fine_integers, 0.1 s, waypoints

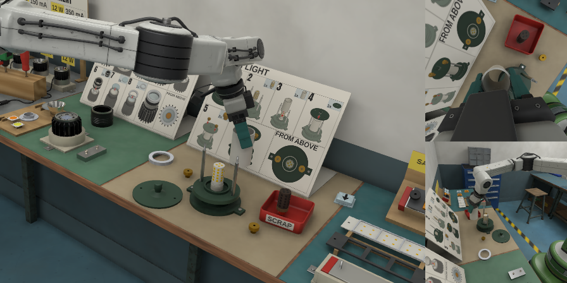R 810 -397 1011, 18 -32 -93, -87 -49 1, 56. Camera -275 -771 1552, 83 35 -44, 43 -90 10
80965,-39711,101062,25138,-14622,4786,5603

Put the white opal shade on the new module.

78298,-38776,103115,25440,-14375,4778,5020
